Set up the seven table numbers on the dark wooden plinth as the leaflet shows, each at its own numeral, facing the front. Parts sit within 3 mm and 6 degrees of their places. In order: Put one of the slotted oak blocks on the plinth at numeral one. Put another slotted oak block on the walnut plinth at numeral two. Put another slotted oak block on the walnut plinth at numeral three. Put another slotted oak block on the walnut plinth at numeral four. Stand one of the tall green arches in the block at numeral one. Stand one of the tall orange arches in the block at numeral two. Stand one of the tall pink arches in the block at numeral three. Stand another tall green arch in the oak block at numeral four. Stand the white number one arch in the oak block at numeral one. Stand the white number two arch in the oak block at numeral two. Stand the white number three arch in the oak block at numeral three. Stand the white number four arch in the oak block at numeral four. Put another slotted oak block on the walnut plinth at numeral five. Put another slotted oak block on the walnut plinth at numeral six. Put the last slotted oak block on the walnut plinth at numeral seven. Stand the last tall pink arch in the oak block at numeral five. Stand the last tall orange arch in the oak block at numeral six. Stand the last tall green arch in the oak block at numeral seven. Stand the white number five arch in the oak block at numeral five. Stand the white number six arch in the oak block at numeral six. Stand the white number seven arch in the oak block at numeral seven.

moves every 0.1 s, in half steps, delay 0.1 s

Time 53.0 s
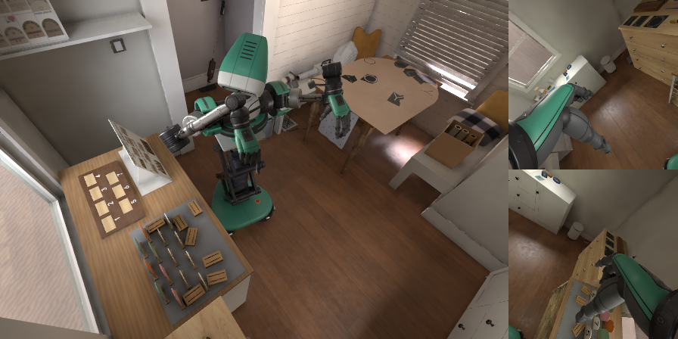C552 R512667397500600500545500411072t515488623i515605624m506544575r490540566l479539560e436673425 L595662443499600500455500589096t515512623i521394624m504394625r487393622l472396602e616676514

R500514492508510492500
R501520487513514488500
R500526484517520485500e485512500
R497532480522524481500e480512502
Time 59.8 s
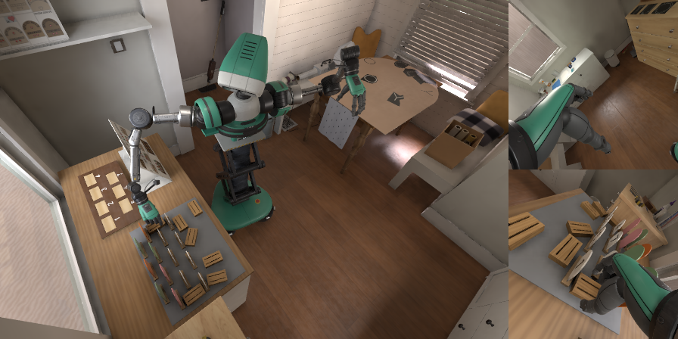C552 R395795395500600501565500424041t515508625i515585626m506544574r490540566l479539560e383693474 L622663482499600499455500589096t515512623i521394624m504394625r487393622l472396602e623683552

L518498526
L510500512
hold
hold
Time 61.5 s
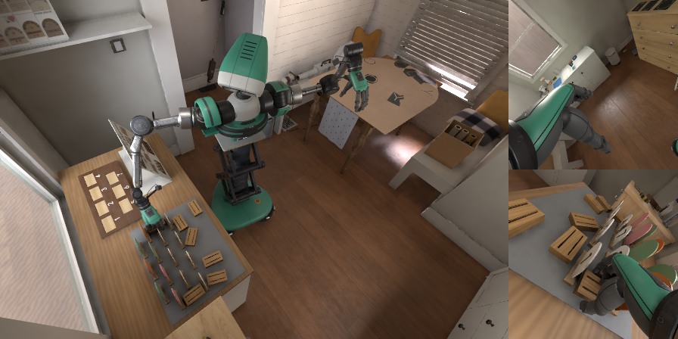C552 R396805393500600501565500424042t515508624i515586625m506544574r490540566l478539560e384699468 L627663489499600500455500589096t515512623i521394624m504394625r487393622l472396602e623685556

Rt500503500i500497500r500500499
Rt500505500i501496500m500500498r500500497l500500498
Rt500508499i501493499m500500497l501500497
Rt500512499i501489499m500500497r500500497
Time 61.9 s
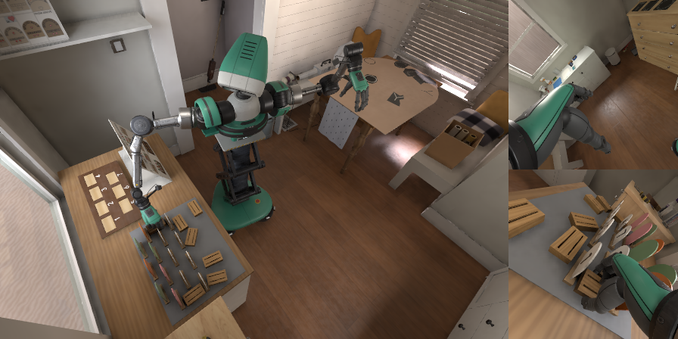C552 R396805393500600501565500424031t515515624i515578626m506544573r490540565l478539559e384699468 L627663489499600500455500589096t515512623i521394624m504394625r487393622l472396602e623685556

Rt501513498i501489498m500500497r500500497l501501497
Ri501488498m500500497r500500497
Rm500500497r500500497l500500498
Rm500500497r500500497l500500498
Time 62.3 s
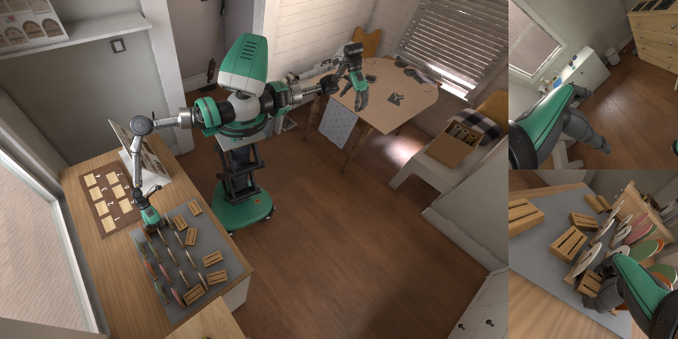C552 R396805393500600501565500424028t515517624i515577625m506544569r490540561l479540555e384699468 L627663489499600500455500589096t515512623i521394624m504394625r487393622l472396602e623685556

R500496500m500500497l500500498
R500482500m500500497r500501497l500501498
R500466500
R501448502m500500497l500501498
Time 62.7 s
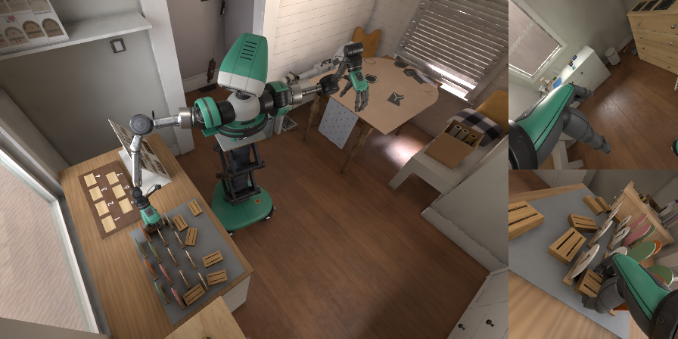C552 R396802393500600500565500424028t515517624i515577625m506544566r490541558l478540553e384698469 L627663489499600500455500589096t515512623i521394624m504394625r487393622l472396602e623685556

R502432499
R500416500m500501498r500501499e496462537
R500404500e497458542
R500396500500500500500e501454541
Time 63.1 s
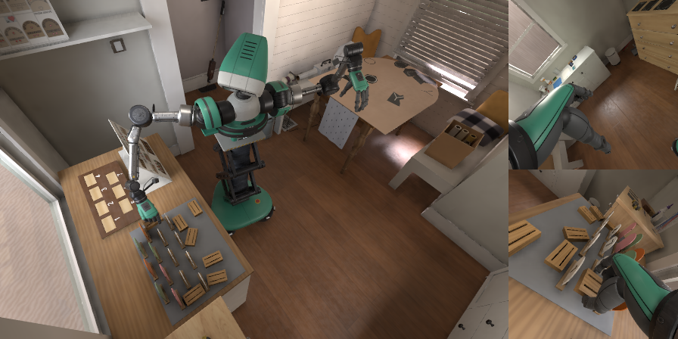C552 R396786393500600500565500424029t515517624i515577625m506544563r490541557l478541551e383691475 L627663489499600500455500589096t515512623i521394624m504394625r487393622l472396602e623685556

R500396500r499501499
R496398499500504500500
R487402497500510500500
R472420497499520498500
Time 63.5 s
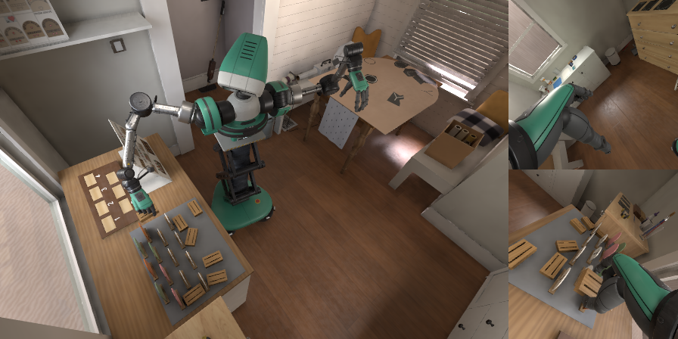C552 R395763393499600500563500423029t515517624i515577625m506545563r490542556l478541551e384680483 L627663489499600500455500589096t515512623i521394624m504394625r487393622l472396602e623685556

R460444497499530498500
R451472495498534499500
R449494496498536501500e505486511
R449508498498536501500
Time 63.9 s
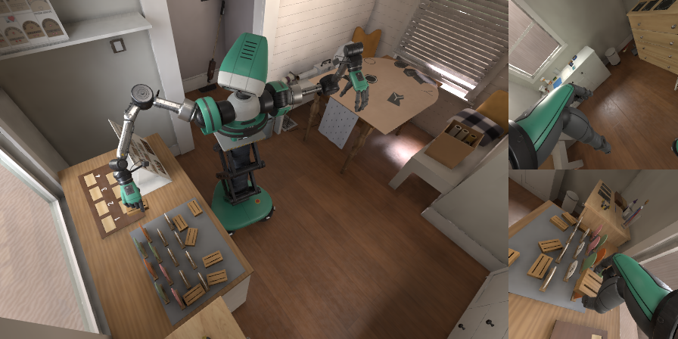C552 R386753392500600499545499410029t515517624i515577625m506545563r490542556l478541551e386673488 L627663489499600500455500589096t515512623i521394624m504394625r487393622l472396602e623685556

R451516497498536501500
R451522497496536501500
R451528497496536501500
R451532497498534501500
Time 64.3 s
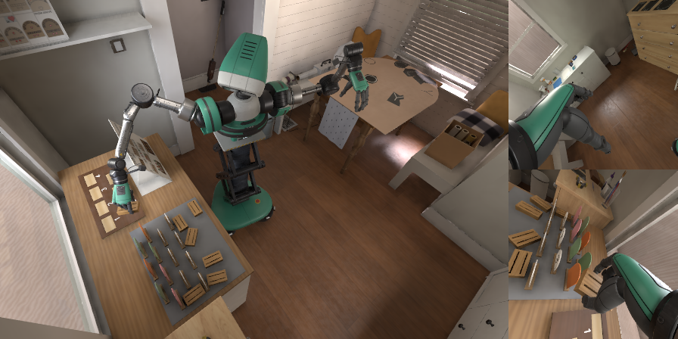C552 R375757392499600497518497402029t515517624i515577625m506545563r490542556l478541551e387671488 L627663489499600500455500589096t515512623i521394624m504394625r487393622l472396602e623685556

R451534497498534501500
R451536497499536502500
R451538497499536502500
R451540497496536501500
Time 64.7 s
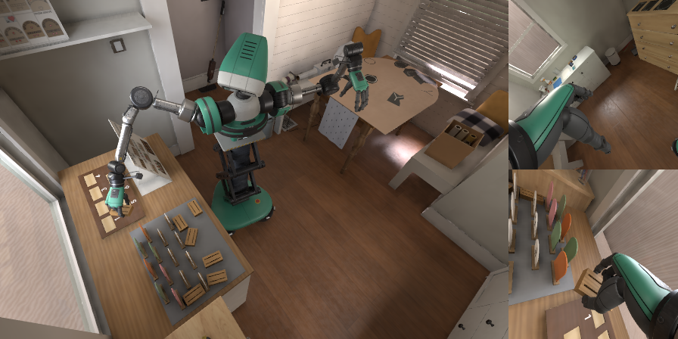C552 R365765391498600496492496400029t515517624i515577625m506545563r490542556l478541551e388670482 L627663489499600500455500589096t515512623i521394624m504394625r487393622l472396602e623685556

R452540499496536501500
R452540499498536501500
R451540497498536501500
R451542497499536502500
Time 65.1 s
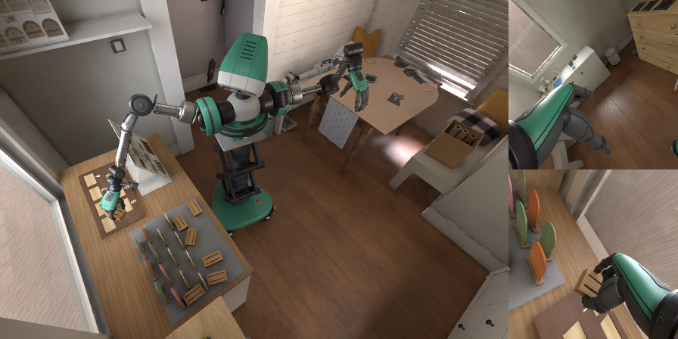C552 R354774390498600495465494406029t515517624i515577625m506545563r490542556l478541551e389671473 L627663489499600500455500589096t515512623i521394624m504394625r487393622l472396602e623685556

R452542499499536502500
R452542499499536502500e512526447
R451542497498536501500
R448544500498538501500
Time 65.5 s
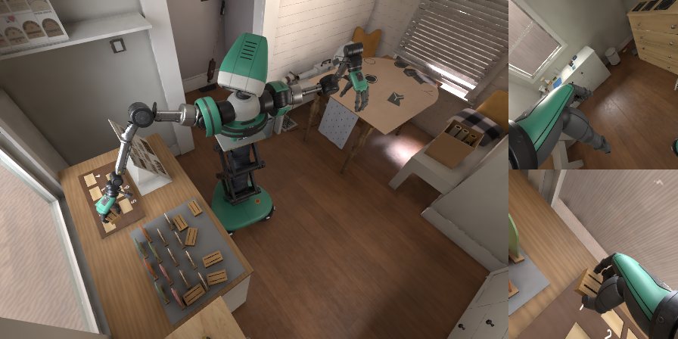C552 R343783389496600494442493419029t515517624i515577625m506545563r490542556l478541551e392676461 L627663489499600500455500589096t515512623i521394624m504394625r487393622l472396602e623685556

R450544500499536502500
R460544499499530502500
R469544500499524502500
R482536501
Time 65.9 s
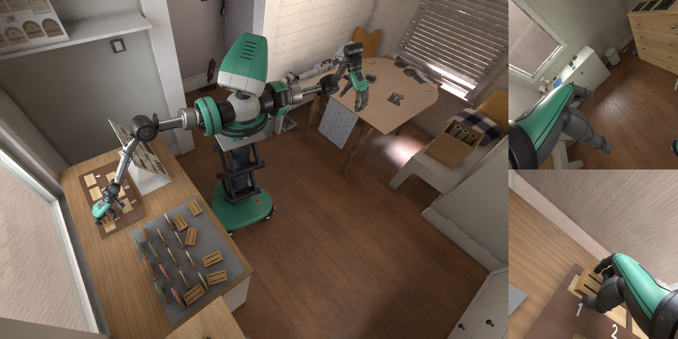C552 R334791388494600494425492434029t515517624i515577625m506545563r490542556l478541551e395685450 L627663489499600500455500589096t515512623i521394624m504394625r487393622l472396602e623685556

R494528502500504500500
R500514500
R500504500
R502500499
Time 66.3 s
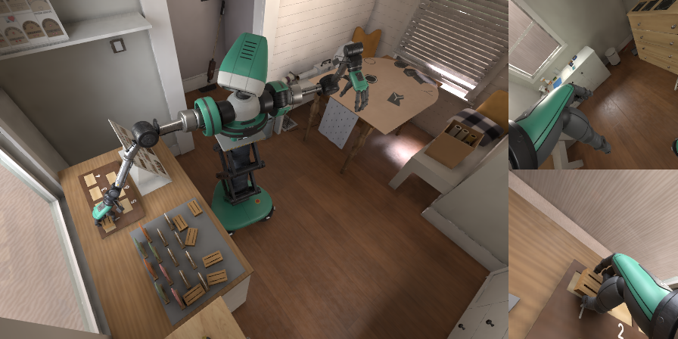C552 R332798389494600494421492439029t515517624i515577625m506545563r490542556l478541551e395692447 L627663489499600500455500589096t515512623i521394624m504394625r487393622l472396602e623685556

hold
hold
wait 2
R498494494505500503500
R503496487510498506500
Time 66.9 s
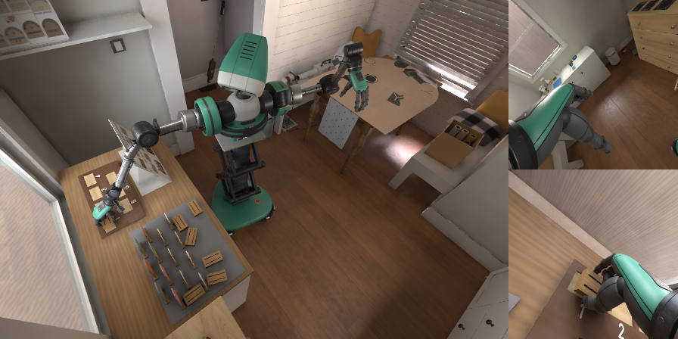C552 R332798388494600494421492439029t515517624i515577625m506545563r490542556l478541551e395692448 L627663489499600500455500589096t515512623i521394624m504394625r487393622l472396602e623685556

R506500486510498506500
R507502488507498504500
R504500493505498503500
hold
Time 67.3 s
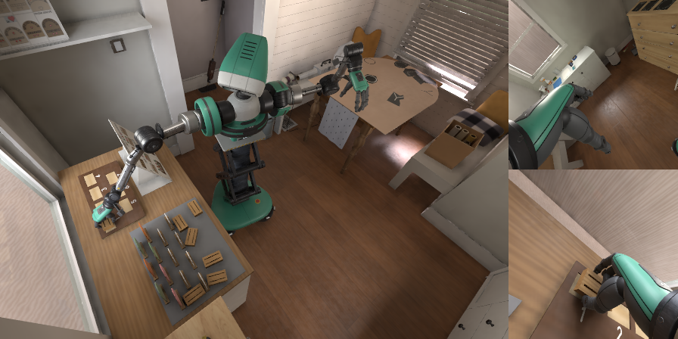C552 R333798386490600500423493437029t515517624i515577625m506545563r490542556l478541551e401693440 L627663488499600500455500589096t515512623i521394624m504394625r487393622l472396602e623685556

hold
hold
hold
hold
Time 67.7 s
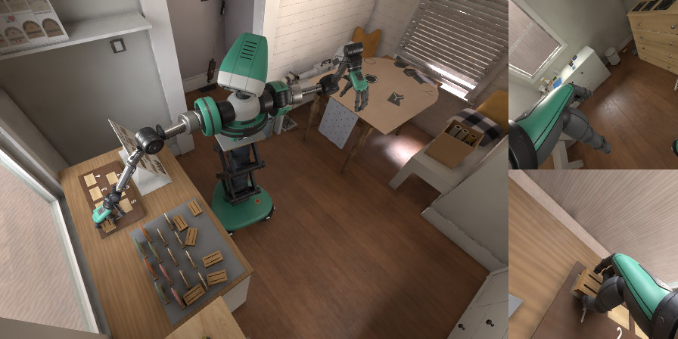C552 R333798386490599501423493437029t515517624i515577625m506545563r490542556l478541551e402693439 L627663489499600500455500589096t515512623i521394624m504394625r487393622l472396602e623685556

hold
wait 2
R500504500
R501508498
R501510498501500502500
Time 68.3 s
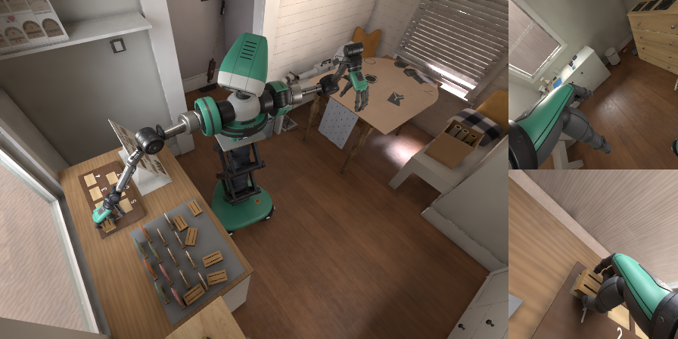C552 R333799386490599501423493437029t515517624i515577625m506545563r490542556l478541551e402694439 L627663489499600500455500589096t515512623i521394624m504394625r487393622l472396602e623685556

R504510499
R502508499
R499506502
R495504505
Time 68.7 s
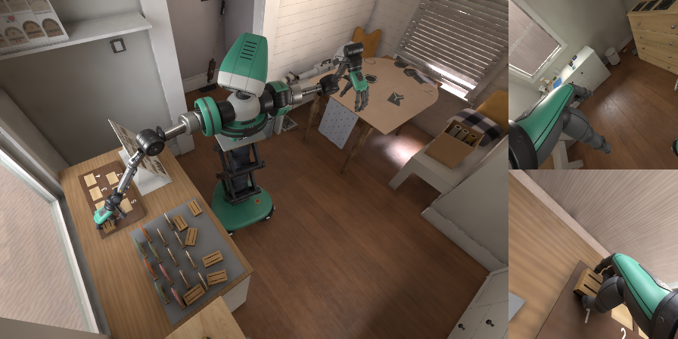C552 R333801385489599502423493437029t515517624i515577625m506545563r490542556l478541551e402696439 L627663489499600500455500589096t515512623i521394624m504394625r487393622l472396602e623685556

R498502507
R504500507
R504500505501502498500
R501500502503502495500
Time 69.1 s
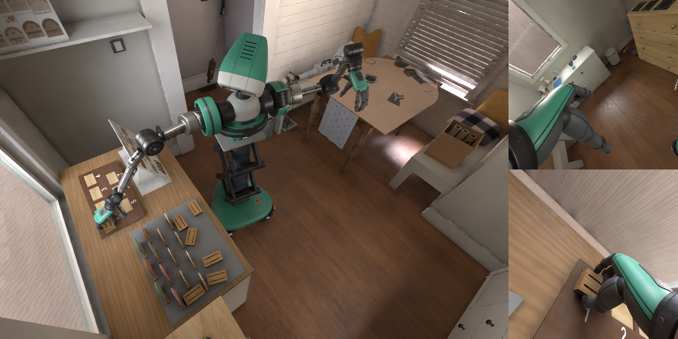C552 R333802386489599501423493437029t516517624i515577625m506545563r490542556l478541551e401696440 L627663489499600500455500589096t515512623i521394624m504394625r487393622l472396602e623685556

R499500496504498493500
R500502494506498490500e504516493
R499502498506500492500t499511498r500501500l500501500
R496500501
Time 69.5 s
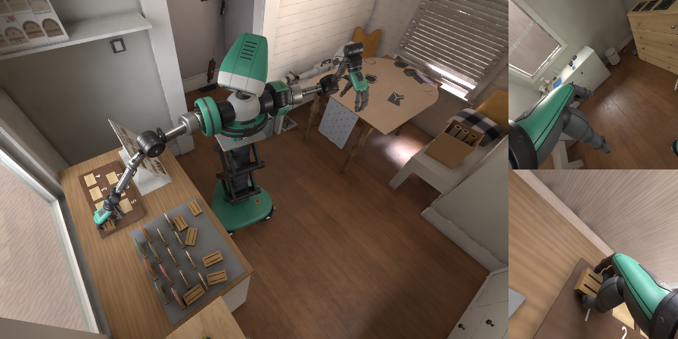C552 R334802386495600504423499436029t515517624i515577625m506545563r490542556l478541551e403698438 L627663489499600500455500589096t515512623i521394624m504394625r487393622l472396602e623685556

hold
hold
hold
hold
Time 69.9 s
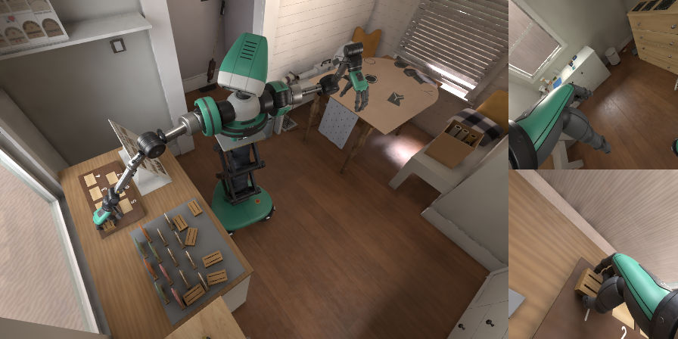C552 R333802386496600506423501437029t515517624i515577625m506545563r490543556l478542551e403699438 L627663489499600500455500589096t515512623i521394624m504394625r487393622l472396602e623685556

R501500502t500507499i501493499
Rt500501500i500499500
Rt500499500i500501500
Rt500498500i500501500
Rt500498500i500502500
Rt500497500i500502500
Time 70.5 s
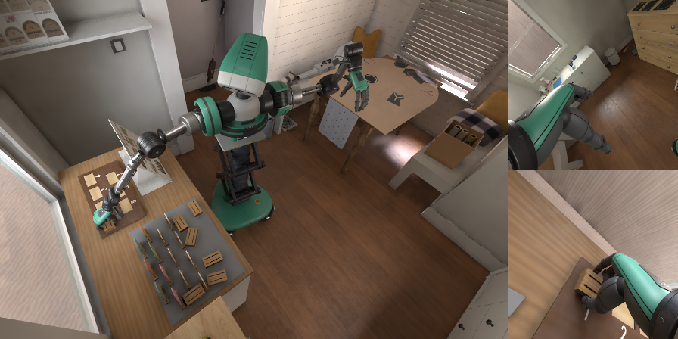C552 R333802386496600506423501437032t515515624i515579625m506545563r490543556l478542551e403699438 L627663489499600500455500589096t515512623i521394624m504394625r487393622l472396602e623685556

Rt500492500i500508500m500499504r500499502l500499501
Rm500499506r500500504l501498504
Rm500500506r500499504l501497504
Ri500501500m500500506r500498506l501499504
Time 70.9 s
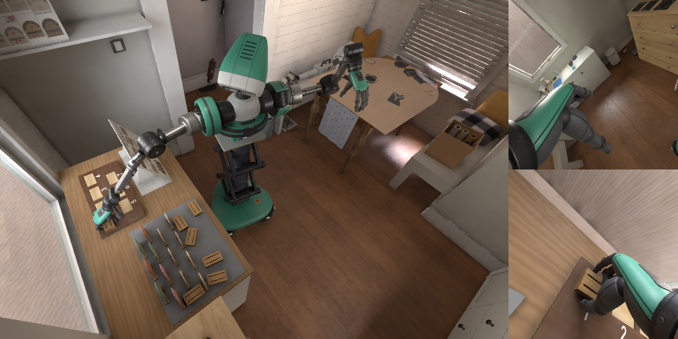C552 R333802386496600506423501437042t515508624i515587625m506544567r490542559l478541553e403699438 L627663489499600500455500589096t515512623i521394624m504394625r487393622l472396602e623685556

Rm500500506r500498505l500500503
Rr500499504l500500503
hold
Rr500500502
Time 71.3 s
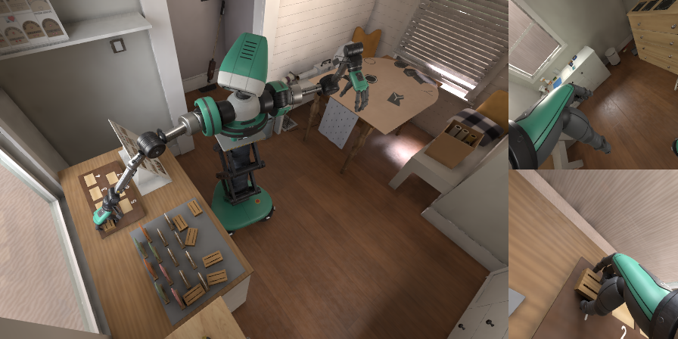C552 R333802386496600506423501437043t515507624i515587625m506544574r490540565l478540558e403699438 L627663489499600500455500589096t515512623i521394624m504394625r487393622l472396602e623685556

Rl501500501
hold
Rl501500501
hold
hold
R499498498
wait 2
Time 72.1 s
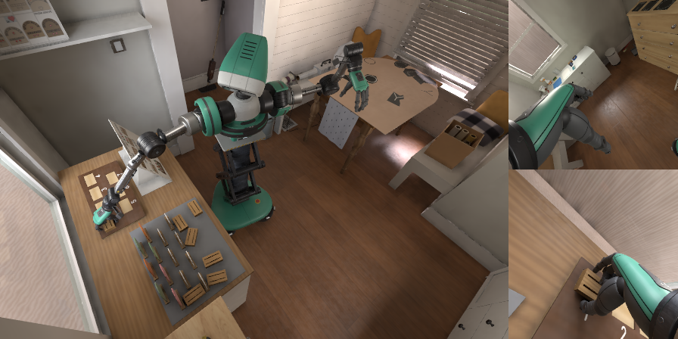C552 R333802386496600506423501436043t515507624i515587625m506544574r490540566l479539559e403699438 L627663489499600500455500589096t515512623i521394624m504394625r487393622l472396602e623685556

hold
R502482499
R502464499
R502446499
R502434499e517444495
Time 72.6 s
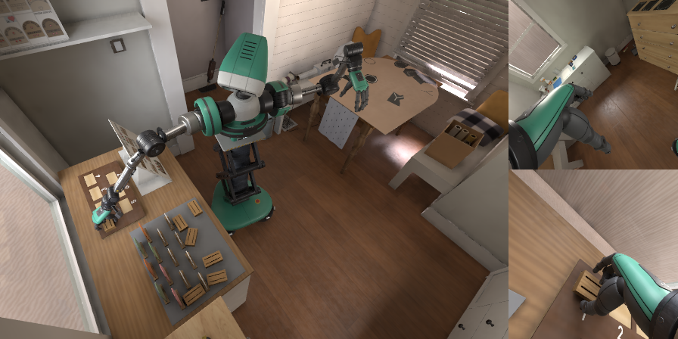C552 R333798386496600506423501437043t515507624i515587625m506544574r490540566l479539559e403695438 L627663489499600500455500589096t515512623i521394624m504394625r487393622l472396602e623685556

R503416497e521436494
R509404495502496499500e528428496
R534414486502492501500e538426495
R563432474503486503500e546428495
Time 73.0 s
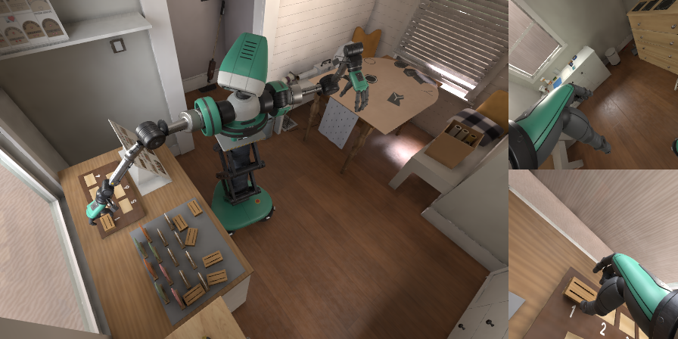C552 R334781385496600506423500436043t515507624i515587625m506544574r490540566l479539559e408681437 L627663489499600500455500589096t515512623i521394624m504394625r487393622l472396602e623685556

R586454465501480504500e550438492
R597472460503478503500e548452493
R599484460504478505500e544462494
R599492460502476506500e543470492
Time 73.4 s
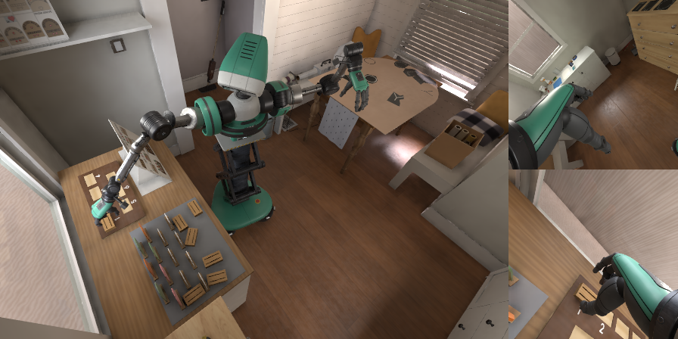C552 R351769379492600506432499426043t515507624i515587625m506544574r490540566l479539559e417667436 L627663489499600500455500589096t515512623i521394624m504394625r487393622l472396602e623685556

R598494458501476504500
R599498460503478503500
R599500462503478503500
R597502462501478504500
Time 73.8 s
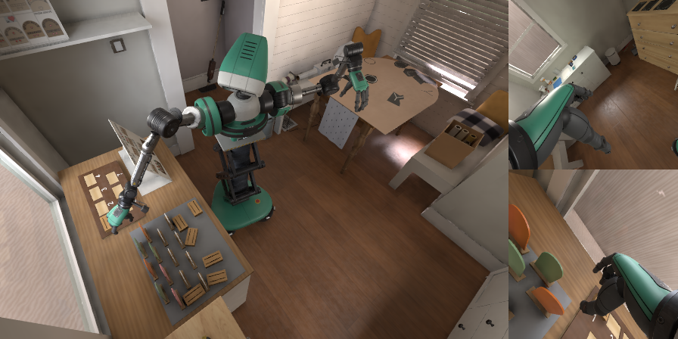C552 R372768370486599505446497416043t515507624i515587625m506544574r490540566l479539559e427662434 L627663489499600500455500589096t515512623i521394624m504394625r487393622l472396602e623685556

R584502466501480504500
R567504473501484504500e521498494
R562504476501486502500e506498498
R565502473501486502500e502498499
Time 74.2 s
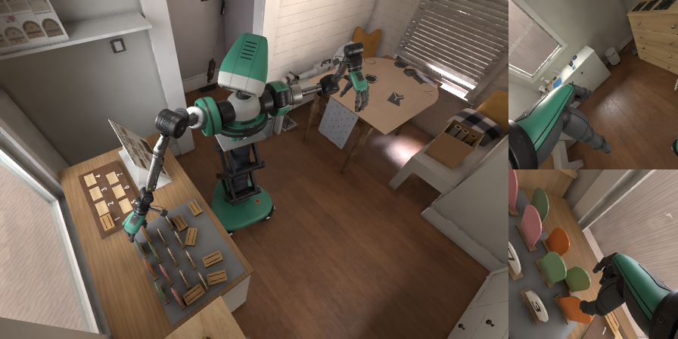C552 R389768363482598504458496409043t515507624i515587625m506544574r490540566l479539559e434660432 L627663489499600500455500589096t515512623i521394624m504394625r487393622l472396602e623685556

R569502470501484504500e503502497
R558504477501486502500e499504498
R541504484501490502500e494504500
R522502490e492502500
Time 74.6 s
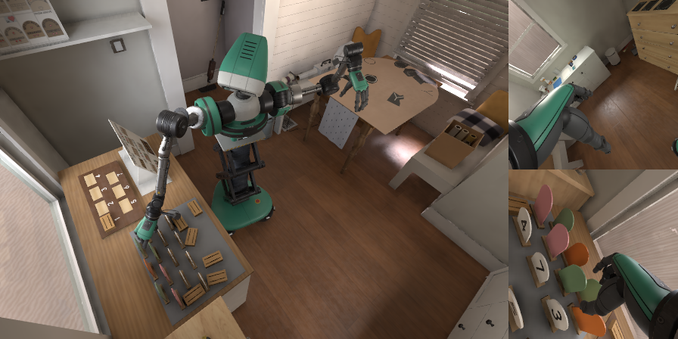C552 R404770357479598502469496405043t515507624i515587625m506544574r490540566l479539559e435660432 L627663489499600500455500589096t515512623i521394624m504394625r487393622l472396602e623685556

hold
hold
hold
hold
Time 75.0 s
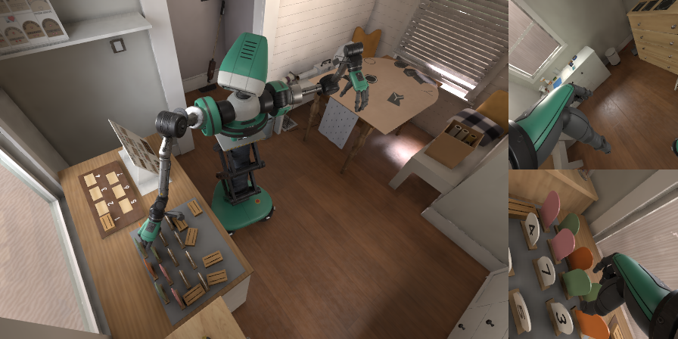C552 R407770355479598502471496404043t515507624i515587625m506544574r490540566l479539559e434660432 L627663489499600500455500589096t515512623i521394624m504394625r487393622l472396602e623685556

hold
R501498502
hold
R501498502
hold
